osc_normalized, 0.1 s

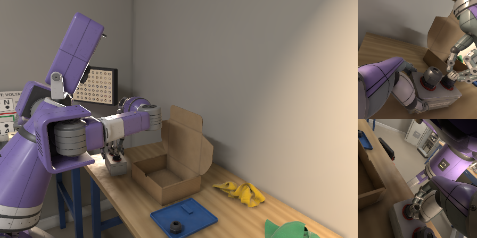R 347 79 112, 0 0 -100, -89 -46 0, 15, tips 14 31 124, 23 60 125, 6 62 125, -10 44 56. L 365 168 46, -18 -82 -54, -98 21 0, 70, tips 15 -4 124, 23 -90 126, 6 -90 125, -10 -43 55. Base. Camera -155 -968 626, 61 74 -29, 78 -62 6

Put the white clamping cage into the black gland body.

[0.000, -0.002, -0.015, 0.000, 0.000, 0.000, 0.99, 0.000, 0.000, 0.000, 0.000, 0.000, 0.000, 0.000, 0.000, 0.000, 0.000, 0.000, 0.000, 0.000, 0.000, 0.000, 0.000, 0.000, 0.000, -0.16, 0.000, 0.000, 0.000, 0.000, 0.000, 0.000, 0.000, 0.000, 0.000, 0.000, 0.000, 0.000, 0.000, 0.000, 0.000]
